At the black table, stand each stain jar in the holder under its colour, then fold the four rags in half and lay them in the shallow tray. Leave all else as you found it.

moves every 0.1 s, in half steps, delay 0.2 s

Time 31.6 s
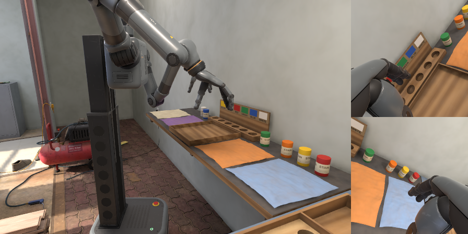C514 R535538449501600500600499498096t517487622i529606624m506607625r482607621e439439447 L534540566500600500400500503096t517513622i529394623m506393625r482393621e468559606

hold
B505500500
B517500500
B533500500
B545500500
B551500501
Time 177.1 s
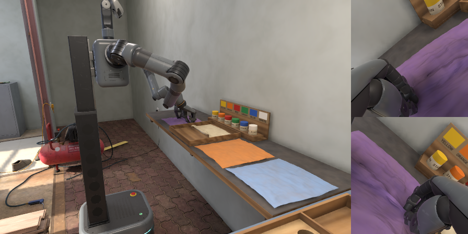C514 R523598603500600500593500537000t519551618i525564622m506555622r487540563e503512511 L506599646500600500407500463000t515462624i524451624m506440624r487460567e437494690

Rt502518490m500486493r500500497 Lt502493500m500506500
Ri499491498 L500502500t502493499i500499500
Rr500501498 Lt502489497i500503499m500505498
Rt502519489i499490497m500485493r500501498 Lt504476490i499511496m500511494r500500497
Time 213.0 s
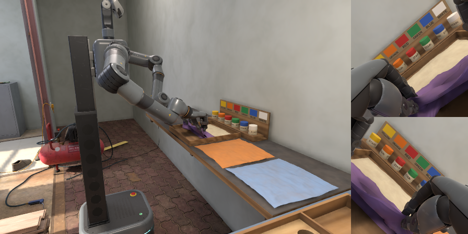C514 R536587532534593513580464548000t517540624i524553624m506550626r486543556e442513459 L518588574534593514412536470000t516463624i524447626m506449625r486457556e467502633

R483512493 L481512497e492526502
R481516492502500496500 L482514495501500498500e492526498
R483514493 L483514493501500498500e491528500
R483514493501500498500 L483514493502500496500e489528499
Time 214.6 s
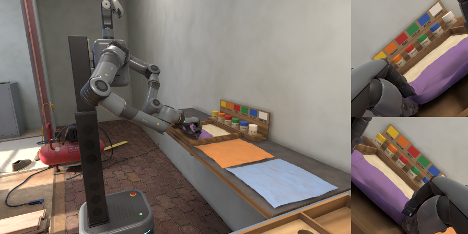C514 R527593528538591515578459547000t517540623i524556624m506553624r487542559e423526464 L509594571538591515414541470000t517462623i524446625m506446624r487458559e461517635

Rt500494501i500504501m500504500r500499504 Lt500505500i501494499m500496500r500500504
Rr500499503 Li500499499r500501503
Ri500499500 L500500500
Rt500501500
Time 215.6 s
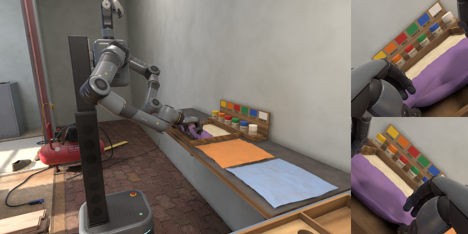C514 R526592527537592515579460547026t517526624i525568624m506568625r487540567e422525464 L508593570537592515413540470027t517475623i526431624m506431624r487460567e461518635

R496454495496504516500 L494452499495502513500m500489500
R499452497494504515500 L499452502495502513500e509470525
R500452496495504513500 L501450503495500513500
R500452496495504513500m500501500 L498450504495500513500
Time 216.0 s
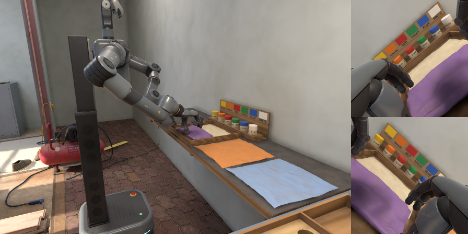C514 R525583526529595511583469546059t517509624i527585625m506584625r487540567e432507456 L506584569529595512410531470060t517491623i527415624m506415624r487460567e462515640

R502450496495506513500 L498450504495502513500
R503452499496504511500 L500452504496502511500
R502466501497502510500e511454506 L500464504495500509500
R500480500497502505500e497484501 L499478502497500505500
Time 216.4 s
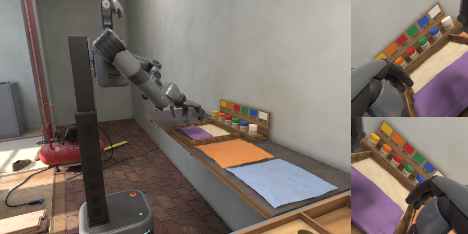C514 R525572525520598508587479544062t517507624i527586625m506586625r487540567e443485455 L506573570520598508407521470062t517493623i527415624m506414624r487460567e463509646

R501490498e494500499 L500490500
hold
R500498500500500500500
hold
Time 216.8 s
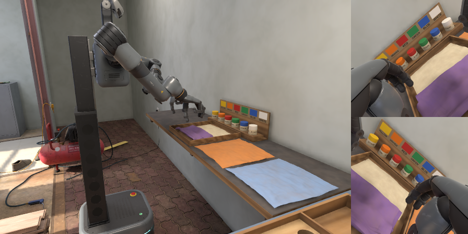C514 R525568525516598506588483543062t517507624i527586625m506586625r487540567e444479455 L506569570516598506406517470062t517493623i527415624m506414624r487460567e463507648

hold
R500500500 L506500506
L515502510
L525506516501500498500e501490507
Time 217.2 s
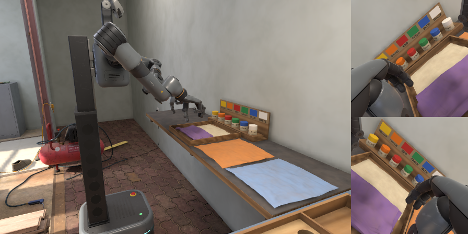C514 R525568525516598506588483543062t517507624i527586625m506586625r487540567e443479455 L506569570516598506406517470062t517493623i527415624m506414624r487460567e463507648

L532510520502500496500e501490507
L535512524502500496500e500494509
L534514525500500496500e499496511
L533516523500500496500e498500508
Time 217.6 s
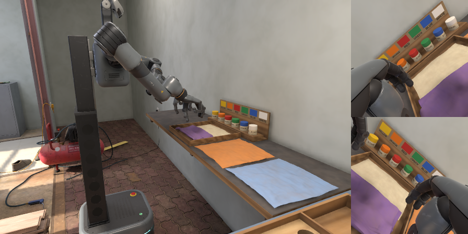C514 R525568525516598506588483543062t517507624i527586625m506586625r487540567e444479455 L512571574518598507407519470062t517493623i527415624m506414624r487460567e463506649

L530520521502500496500
L528524520503500495500
L529526518
L525530516500500496500
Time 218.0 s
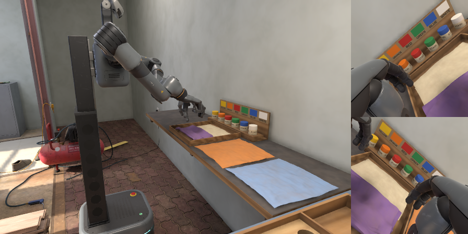C514 R525568525516598506588483543062t517507624i527586625m506586625r487540567e444479455 L519575579520598509407522470062t517493623i527415624m506414624r487460567e463506651

L523532517501500494500
L518536512503500495500
L515538510502500496500e500512488
L511540508e500512488
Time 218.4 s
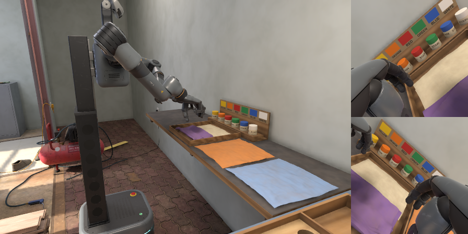C514 R525568525516598506588483543062t517507624i527586625m506586625r487540567e443479455 L525582583524597510408526470062t517493623i527415624m506414624r487460567e462508651

L509538505
L504530502
L501520503
hold
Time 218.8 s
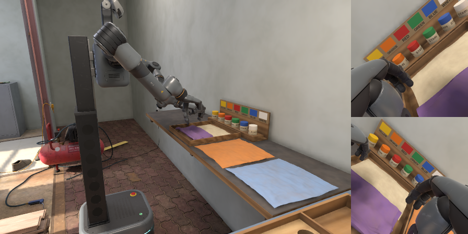C514 R525568525516598506588483543062t517507624i527586625m506586625r487540567e443479455 L527590584525596510408527471062t517493623i527415624m506414624r487460567e461512648

hold
L500500500
hold
hold
L500502500
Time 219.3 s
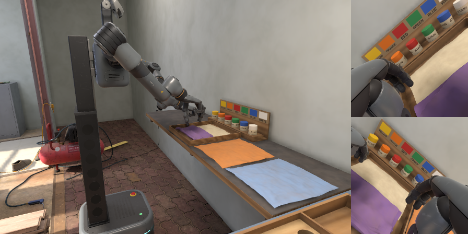C514 R525568525516598506588483543062t517507624i527586625m506586625r487540567e443479455 L527592584525596510408527471062t517493623i527415624m506414624r487460567e461513648

L500504500
L498506499
L498508499
L500510500
L499510502501498498500
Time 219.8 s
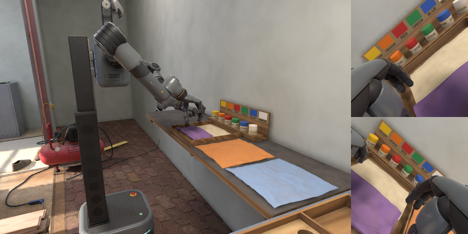C514 R525568525516598506588483543062t517507624i527586625m506586625r487540567e443479455 L527593584525596510408527471062t517493623i527415624m506414624r487460567e461514648

L499506502
L500504500
hold
hold
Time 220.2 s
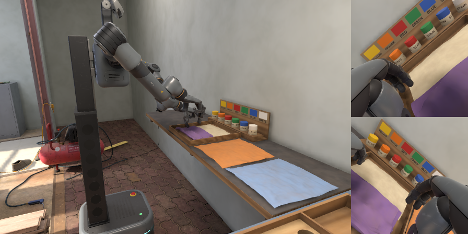C514 R525568525516598506588483543062t517507624i527586625m506586625r487540567e443479455 L527595584526596511409528470062t517493623i527415624m506414624r487460567e460515647

L504500502
L506500501
L511502501500502500500t500500501
L512502500
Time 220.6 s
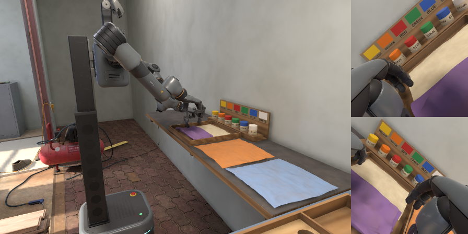C514 R525568525516598506588483543062t517507624i527586625m506586625r487540567e443479455 L528595584526596511409528470062t517493623i527415624m506414624r487460567e460515647

L513500500
L513502500498500499500
L515502501t501499500
L515502501e504494493
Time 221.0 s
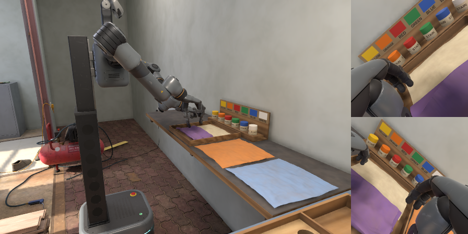C514 R525568525516598506588483543062t517507624i527586625m506586625r487540567e443479455 L530595584525596510408527471062t516493624i527415624m506414624r487460567e461515646

L513500500
L512500500t501499500
L509500500
L506500501
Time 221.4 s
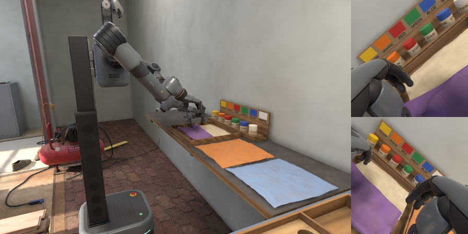C514 R525568525516598506588483543062t517507624i527586625m506586625r487540567e443479455 L533595584526596510408527471062t517493624i527415624m506414624r487460567e461514645

hold
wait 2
L497500501t500499499
L493500501
L488500500
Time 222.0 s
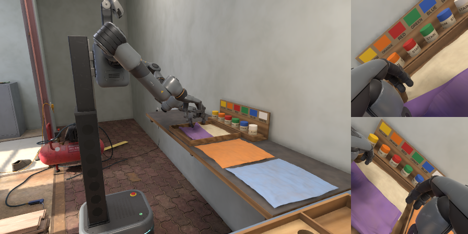C514 R525568525516598506588483543062t517507624i527586625m506586625r487540567e443479455 L534595584526596510408528471062t517492624i527415624m506414624r487460567e461515644

L487500500t500501500
L487502500502500501500
L485502499
L486500497
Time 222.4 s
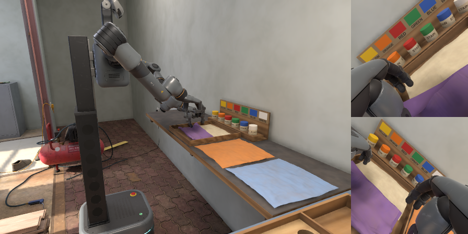C514 R525568525516598506588483543062t517507624i527586625m506586625r487540567e443479455 L532595584526596510409528471061t517491623i527415624m506414624r487460567e461515645

L487500500
L485500499t499501500
L485500499
L491500500
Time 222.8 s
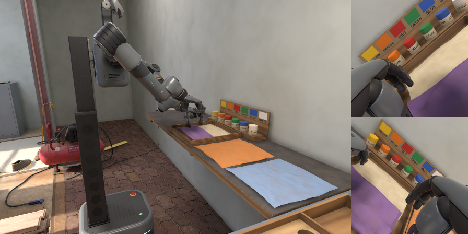C514 R525568525516598506588483543062t517507624i527586625m506586625r487540567e443479455 L529595584525596511408527471061t517492623i527415624m506414624r487460567e461515646

L496500500
Lt500501501
Lt500502501
hold
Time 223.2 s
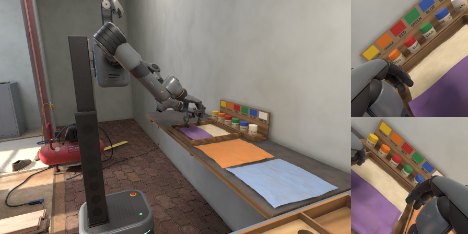C514 R525568525516598506588483543062t517507624i527586625m506586625r487540567e443479455 L527595584525596511408527471061t516492623i527415624m506414624r487460567e460515647

hold
L498492499
L496482498e504486505
L494470494t500500499e506480506
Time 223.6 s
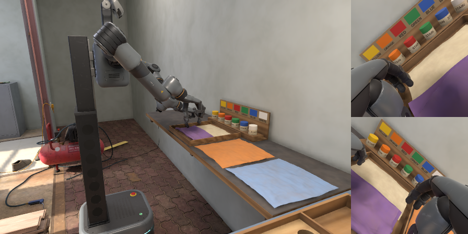C514 R525568525516598506588483543062t517507624i527586625m506586625r487540567e443479455 L527595584525596510408527471062t516492624i527415624m506414624r487460567e460515647

L491462491498500504500e505482507
L488460489497500505500e504484509
L485462490497500505500e504482509
L482464488497500505500e505482507
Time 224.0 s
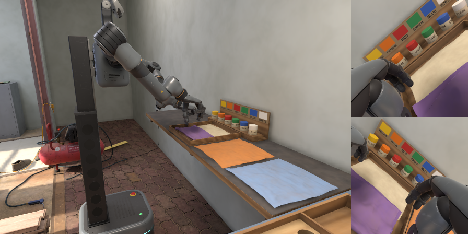C514 R525568525516598506588483543062t517507624i527586625m506586625r487540567e444479455 L525589582524596510408526471062t516493624i527415624m506414624r487460567e461512648

L479466484497500505500
L479468484499500506500
L476470482499500506500
L474474481497500505500
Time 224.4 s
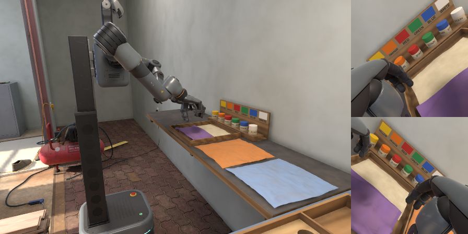C514 R525568525516598506588483543062t517507624i527586625m506586625r487540567e444479455 L521581580521598508407522470062t517493623i527415624m506414624r487460567e462508650

L472476480497500505500
L470478479499500506500
L469480481499500506500e504494493
L476486485e503494495
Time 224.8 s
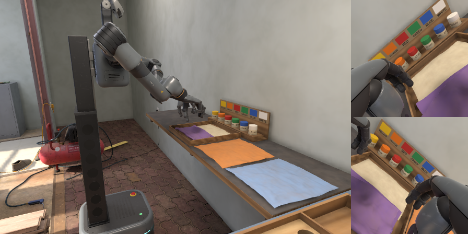C514 R525568525516598506588483543062t517507624i527586625m506586625r487540567e443479455 L516575576516598506406517470062t517493623i527415624m506414624r487460567e462507650

L487494491499500502500e502496496
L494498494
L498498499
hold
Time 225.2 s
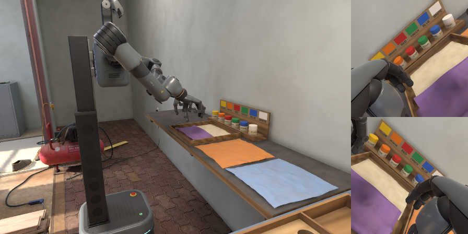C514 R525568525516598506588483543062t517507624i527586625m506586625r487540567e444479455 L511572572514599505406515470062t517493623i527415624m506414624r487460567e463506649

hold
L506500506503500499500
L515502510507500499500
L524504518513500498500
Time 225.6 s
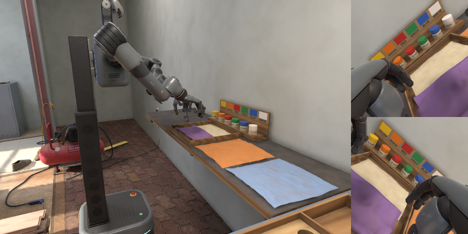C514 R525568525516598506588483543062t517507624i527586625m506586625r487540567e444479455 L510572572513599505406514470062t517493623i527415624m506414624r487460567e463506649

L530506521515500497500
L530510524516500495500
L529514523516502495500
L529518523519502494500
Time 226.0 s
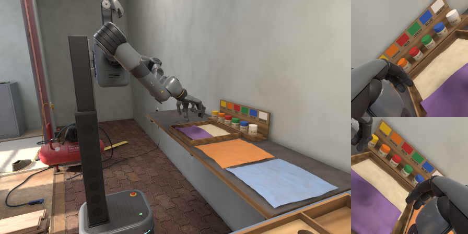C514 R525568525516598506588483543062t517507624i527586625m506586625r487540567e444479455 L516573576515598515406519471062t517493623i527415624m506414624r487460567e464505648

L528522520519500494500e506496476
L524526518519500494500
L523530517521502495500
L518532517519502494500
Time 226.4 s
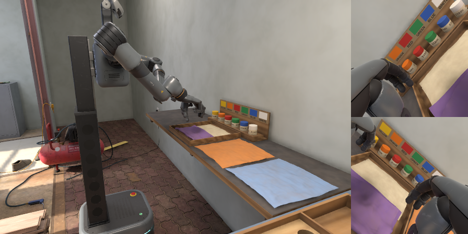C514 R525568525516598506588483543062t517507624i527586625m506586625r487540567e444479455 L523577582519594528407527475062t517493623i527415624m506414624r487460567e465505644

L515536515514500496500
L509540512
L507538508503500499500
L504530505
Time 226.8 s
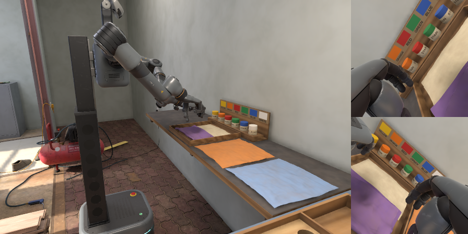C514 R525568525516598506588483543062t517507624i527586625m506586625r487540567e443479455 L527584585522589540408532479062t517493623i527415624m506414624r487460567e465507638

L503518504
L499508502e500496500
hold
L500500500
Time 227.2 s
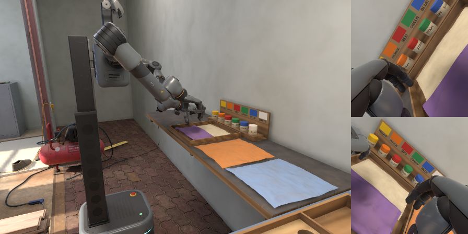C514 R525568525516598506588483543062t517507624i527586625m506586625r487540567e443479455 L528590586522589540408532480062t517493623i527415624m506414624r487460567e464511636

hold
hold
L500502500
L500504500
L500508500
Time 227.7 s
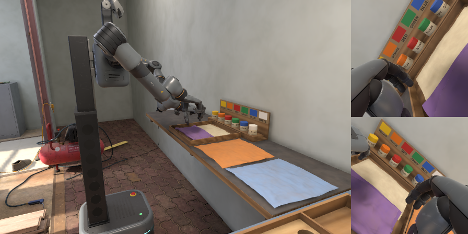C514 R525568525516598506588483543062t517507624i527586625m506586625r487540567e443479455 L528590586522589540408532480062t517493623i527415624m506414624r487460567e464510636

L499510502
L499512502
L500512500498500499500
L500512500
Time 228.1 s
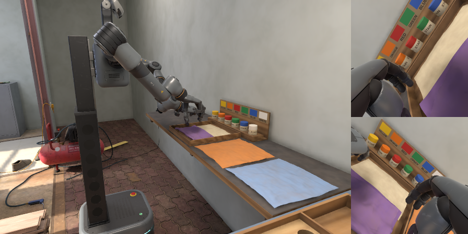C514 R525568525516598506588483543062t517507624i527586625m506586625r487540567e443479455 L528592587522589540408532480062t517493623i527415624m506414624r487460567e464511636

L501510503
L499508502
L500506500
Lt501500500
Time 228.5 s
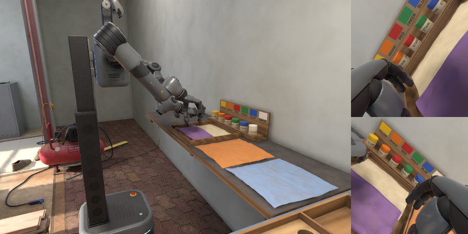C514 R525568525516598506588483543062t517507624i527586625m506586625r487540567e443479455 L528594587523589540408533480062t516493623i527415624m506414624r487460567e463513635

L501504503
Lt502500501
hold
Lt502501501
L503504504
L504506505t503501500
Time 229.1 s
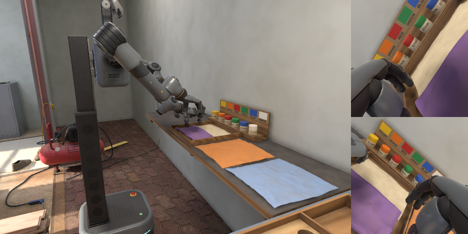C514 R525568525516598506588483543062t517507624i527586625m506586625r487540567e443479455 L527594586522589539408532480061t516492624i527415624m506414624r487460567e463513635

L508506507
L510506508
L510508508501502498500
L511508508
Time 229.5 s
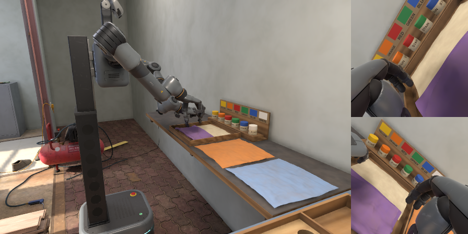C514 R524568525516598506588483543062t517507624i527586625m506586625r487540567e443479455 L528594587522589539407532480063t516494624i527415624m506414624r487460567e463513635

L513508509
L511510508t504496500
L510510508
L507510508t504494501
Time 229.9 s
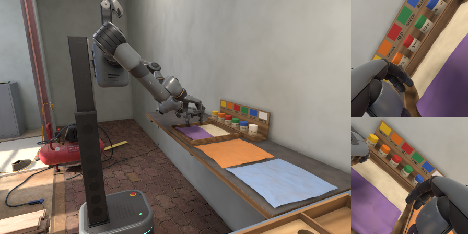C514 R524568525517598506588483543062t517507624i527586625m506586625r487540567e443479455 L530594587522589539407532481065t516496623i527415624m506414624r487460567e463513635

Lt504494501
Lt504494501
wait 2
L510508508t504495500
L513508509
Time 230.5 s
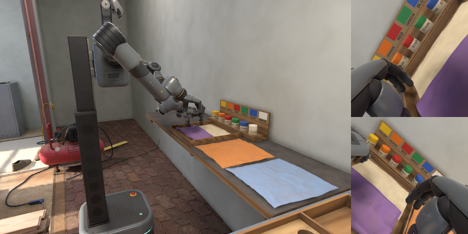C514 R524568525517598506588482543062t517507624i527586625m506586625r487540567e443479455 L530594587522589539407531481063t516493624i527415624m506414624r487460567e463513635

L513508509
L512508507
L514506508t503498501
L514506508
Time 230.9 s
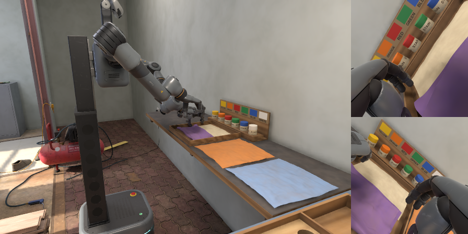C514 R525568525516598506588483543062t517507624i527586625m506586625r487540567e443479455 L532595588522589539407532481060t517490623i527415624m506414624r487460567e463513635

L514506508t503499501
L512508507e501498494
L510508508t503499500
hold
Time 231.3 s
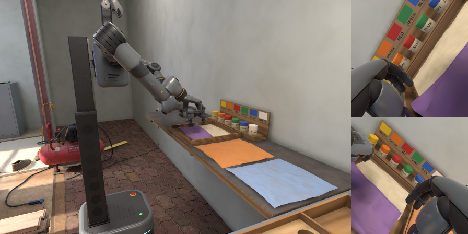C514 R524568525517598506588483543062t517507624i527586625m506586625r487540567e443479455 L535594589522589539407532481061t517491624i527415624m506414624r487460567e463513635

Lt502498500
hold
hold
L496508503t502499500
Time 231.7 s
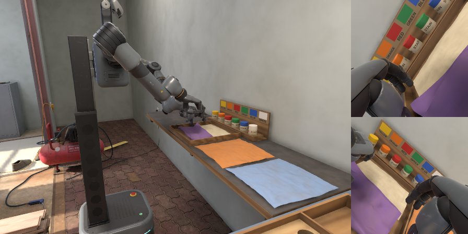C514 R524568525516598506588483543062t517507624i527586625m506586625r487540567e443479455 L535594589522589539407532481061t518492624i527415624m506414624r487460567e463512634

L491508500
L489508496t501500500
L485506494t501502500
L483506493t501505500
L483504493t501507500
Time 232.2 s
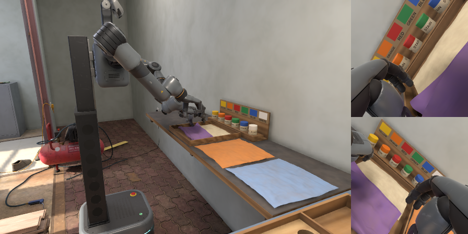C514 R525568525516598506588483543062t517507624i527586625m506586625r487540567e443479455 L534595589523589539407532481057t518488624i527415624m506414624r487460567e463513635

L484504491t500508500
L486506492t500509500
Lt500510500
L495504497
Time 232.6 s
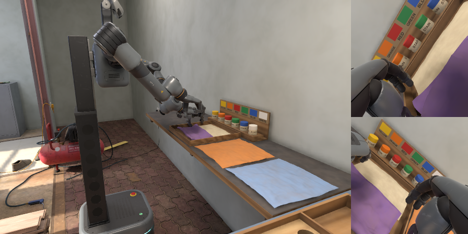C514 R525568525516598506588483543062t517507624i527586625m506586625r487540567e444479455 L531595588523589539408533481057t518487623i527415624m506414624r487460567e463513635

Lt501511500
Lt501511500
Rt500501500i500497500m500497500 Lt501502500i500503500m500503500
R502502501t500507500i499491500m500492500 L496498498t500493500i499509500m500508500
